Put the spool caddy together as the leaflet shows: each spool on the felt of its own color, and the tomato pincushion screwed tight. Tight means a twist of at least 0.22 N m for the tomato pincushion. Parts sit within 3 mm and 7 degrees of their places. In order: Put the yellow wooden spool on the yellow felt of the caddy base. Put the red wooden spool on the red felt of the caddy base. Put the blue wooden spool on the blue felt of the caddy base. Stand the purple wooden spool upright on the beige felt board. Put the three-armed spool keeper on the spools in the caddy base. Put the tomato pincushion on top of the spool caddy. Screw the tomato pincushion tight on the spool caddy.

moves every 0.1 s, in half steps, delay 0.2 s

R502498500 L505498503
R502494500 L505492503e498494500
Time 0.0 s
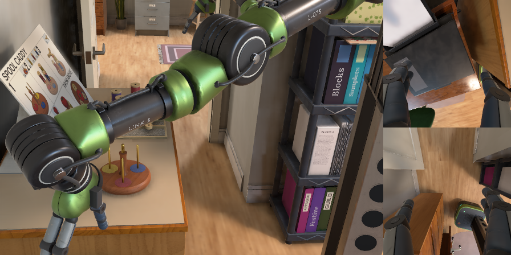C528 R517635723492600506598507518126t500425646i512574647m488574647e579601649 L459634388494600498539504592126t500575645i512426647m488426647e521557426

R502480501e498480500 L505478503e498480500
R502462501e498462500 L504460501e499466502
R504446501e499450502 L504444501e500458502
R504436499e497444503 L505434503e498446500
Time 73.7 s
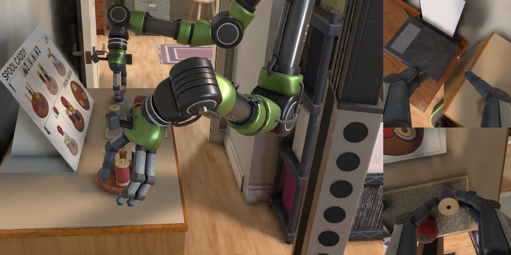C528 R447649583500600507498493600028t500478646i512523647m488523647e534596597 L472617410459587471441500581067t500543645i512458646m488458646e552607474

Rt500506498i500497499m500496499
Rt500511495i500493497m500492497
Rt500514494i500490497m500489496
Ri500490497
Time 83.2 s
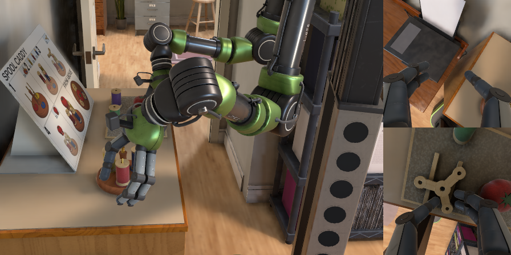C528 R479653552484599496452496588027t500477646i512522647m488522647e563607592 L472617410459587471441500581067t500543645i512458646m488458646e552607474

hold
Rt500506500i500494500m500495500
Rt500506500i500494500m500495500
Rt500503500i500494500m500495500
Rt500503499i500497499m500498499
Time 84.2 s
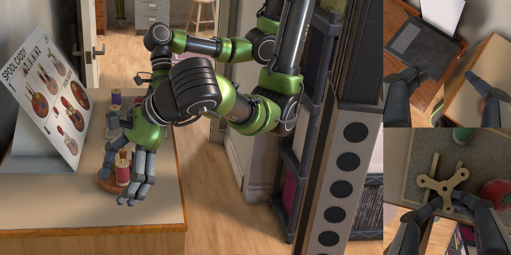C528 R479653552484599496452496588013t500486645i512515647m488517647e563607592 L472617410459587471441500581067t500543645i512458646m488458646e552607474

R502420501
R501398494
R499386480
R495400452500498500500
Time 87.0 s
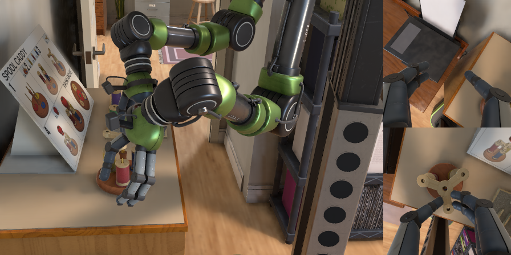C528 R470629480484599495445495584013t500485645i512515646m488516646e533585555 L472617410459587471441500581067t500543645i512458646m488458646e552607474

R504522501499502502500
R502522501
R502522501
R502520501
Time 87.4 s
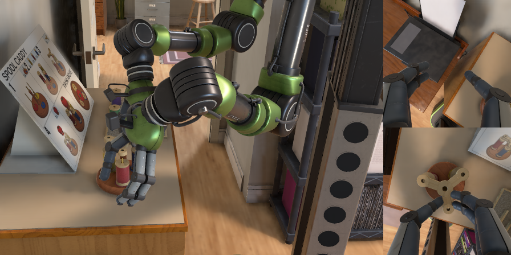C528 R471633479482598495447495585013t500485645i512515646m488516646e535586555 L472617410459587471441500581067t500543645i512458646m488458646e553607474

R502516501
R502510501
R503506503
hold
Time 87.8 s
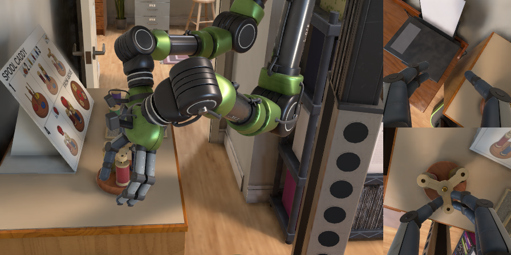C528 R471636479482598495447495585013t500485645i512515646m488516646e535586555 L472617410459587471441500581067t500543645i512458646m488458646e552607474

hold
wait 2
Rt500506498i500494498m500494498
Rt500502499i500498499m500498499
Rt500499500i500501500m500501500
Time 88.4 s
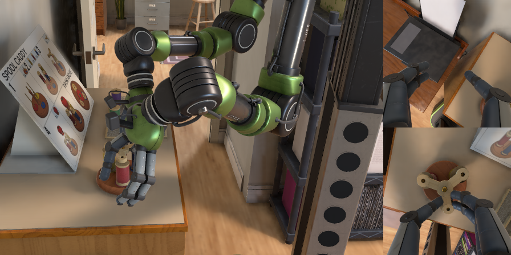C528 R471637479482598495447495585013t500485645i512515646m488516646e535586556 L472617410459587471441500581067t500543645i512458646m488458646e552607474

R502496501t500498500i500502500m500502500
R502484501t500497500i500504500m500503500
R503466503500500500500t500496500i500505500m500504500
R501440514502502500500t500488500i500512500m500512500
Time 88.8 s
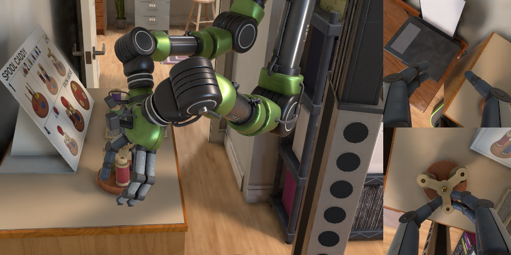C528 R471637479482598495447495585017t500483645i512516647m488518646e535586556 L472617410459587471441500581067t500543645i512458646m488458646e552607474

R502424533502506500500t500481500i500519500m500520501
R500436568506512499500t500481500i500519500m500519501
R499462599510520498500t500487500m500512500
R498486622514526497500
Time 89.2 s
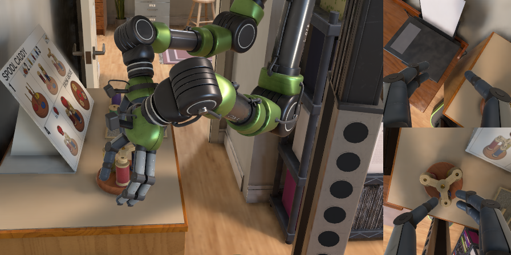C528 R470627482482598496449494586047t500468646i512531647m488532647e535587557 L472617410459587471441500581067t500543645i512458646m488458646e552607474

R498496630516528496500i500503500
R498502630516528496500m500501500
R498502630514528497500
R498502630514528497500
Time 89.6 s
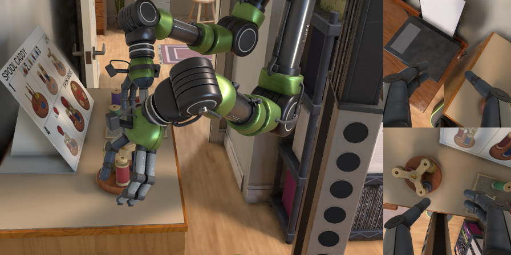C528 R470624500484599504460490591064t500459646i512540647m488540646e538592564 L472617410459587471441500581067t500543645i512458646m488458646e552607474

R498502630514528497500
R498502632516528496500
R498504632516528496500
R496502632516528496500
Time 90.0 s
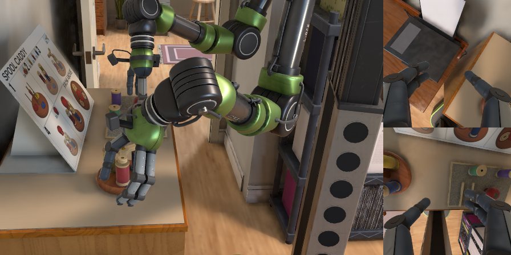C528 R469625525488598515477482596065t500458646i512540647m488541647e542598575 L472617410459587471441500581067t500543645i512458646m488458646e552607474

R496502630516528496500
R496502630516528496500
R497506626514526499500
R499520615512524499500
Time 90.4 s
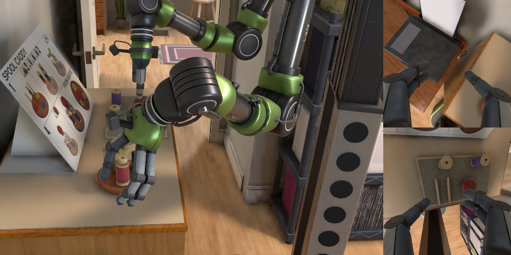C528 R468626548494597525492474596065t500458646i512540647m488541647e545600582 L472617410459587471441500581067t500543645i512458646m488458646e552607474

R500538595512520499500
R501546564508514498500
R502546533
R501534512
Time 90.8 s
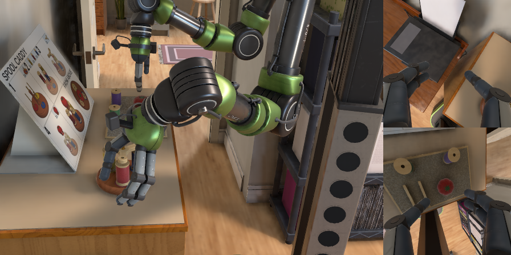C528 R468630566499595532505468595065t500458646i512540647m488541647e548602588 L472617410459587471441500581067t500543645i512458646m488458646e552607474

R501522504
R502512501
hold
hold
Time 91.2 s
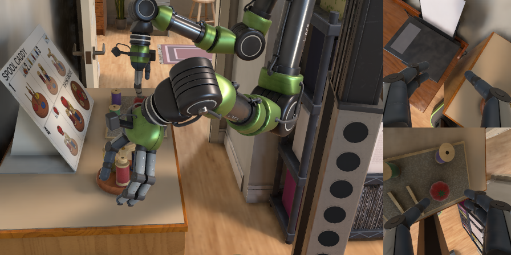C528 R467636569500594533507467594065t500458646i512540647m488541647e549603588 L472617410459587471441500581067t500543645i512458646m488458646e552607474

hold
hold
R501498504 L501498504
R497498507 L497498505 B498501500
R494498510 L494498510 B495503500
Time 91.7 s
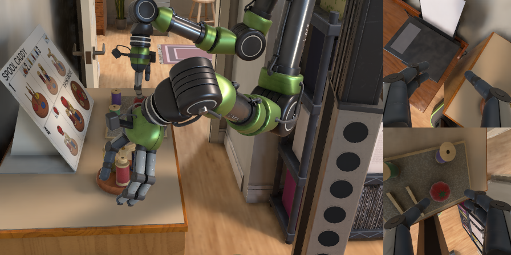C528 R467636569500594533507467594065t500458646i512540647m488541647e549603588 L472617410459587471441500581067t500543645i512458646m488458646e552607474

R492498510 L492498510 B493504500
R488498511 L491498512 B492504500
R485498514 L485498516 B491505500
R480500519 L480498519 B490506500
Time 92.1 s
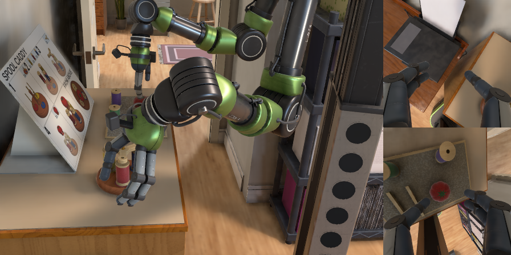C528 R468636569500594533507467594065t500458646i512540647m488541647e550602587 L473617410459587471441500581067t500543645i512458646m488458646e554607473

R476498522 L474498522 B489506500
R473498525 L473498523 B488507500
R473498525 L473498525 B487507500
R473498525 L473498525 B486507500
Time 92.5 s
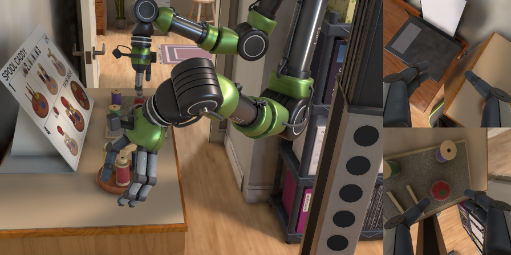C528 R468636568500594533507467594065t500458646i512540647m488541647e551601584 L473617410460587471441500581067t500543645i512458646m488458646e558607469

R473498525 L473496527 B486508500
R473498527 L474496529 B486508500
R471498525 L472498527 B487508500
R472500527 L471498525 B487507500
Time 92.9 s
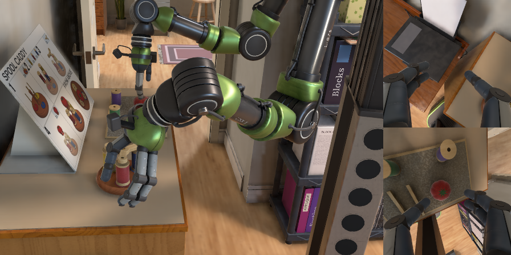C528 R468636568500594533507467594065t500458646i512540647m488541647e552599580 L473617410460587471441500581067t500543645i512458646m488458646e562607466

R471500525 L471498525 B487507500
R475498524 L475498524 B488506500
R478498522 L480498521 B490506500
R482498519 L482498519 B491505500
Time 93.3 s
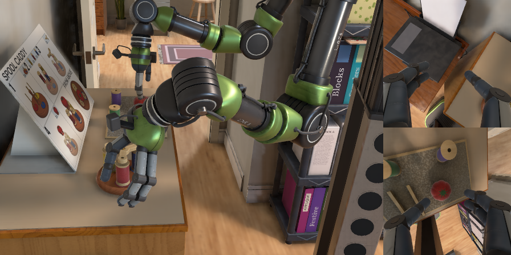C528 R468636568500594533507467594065t500458646i512540647m488541647e553598578 L473617410460587471441500581067t500543645i512458646m488458646e565607463

R481498517 L483498516 B492505500
R487500513 L487498515 B493504500
R491500512 L491498512 B495503500
R494498510 L494498510
